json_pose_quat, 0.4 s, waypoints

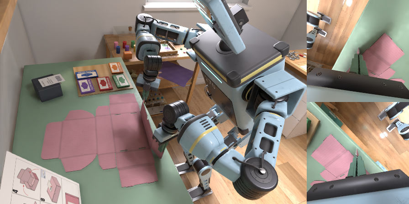R 425 -145 61, 10 -2 -99, -84 53 -10, 2. L 462 182 60, 11 -2 -99, 94 31 10, 2. Base. Camera 750 637 760, -33 -68 -65, -93 35 10
{"right": {"position": [0.425, -0.145, 0.061], "rotation": [0.040, -0.484, 0.874, -0.033], "gripper": 0.002}, "left": {"position": [0.462, 0.182, 0.060], "rotation": [0.051, 0.585, 0.809, 0.025], "gripper": 0.002}, "base": [0.000, 0.000, 0.000]}

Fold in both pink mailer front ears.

{"right": {"position": [0.442, -0.151, 0.063], "rotation": [0.034, -0.612, 0.790, -0.032], "gripper": 0.000}, "left": {"position": [0.477, 0.183, 0.062], "rotation": [0.040, 0.694, 0.719, 0.024], "gripper": 0.000}}
